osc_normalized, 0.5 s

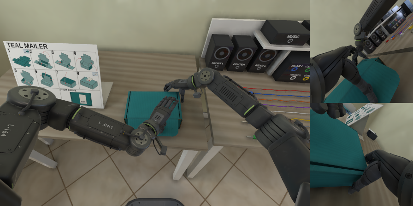R 597 -92 855, -1 20 -98, 49 86 17, 81, tips 13 -11 103, 18 88 105, 3 90 105, -10 89 102, -23 85 87. L 454 -60 895, 51 -34 -79, -66 43 -62, 81, tips 13 32 89, 18 -110 90, 3 -111 91, -11 -111 88, -26 -105 71. Base. Head 0 52. Camera 129 -1 1401, 61 0 -79, 0 -100 0

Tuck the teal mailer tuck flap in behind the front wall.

[0.000, 0.000, 0.000, 0.000, 0.000, 0.000, -0.99, 0.000, 0.000, 0.000, 0.000, 0.000, 0.000, 0.000, 0.000, 0.000, 0.000, 0.000, 0.000, 0.000, 0.000, 0.000, -0.090, -0.004, 0.411, 0.101, 0.163, 0.034, -1.00, 0.005, 0.000, 0.000, 0.000, 0.000, 0.000, 0.000, 0.000, 0.000, 0.000, 0.000, 0.000, 0.000, 0.000, 0.000, 0.000, 0.000, 0.000, 0.000, 0.000]
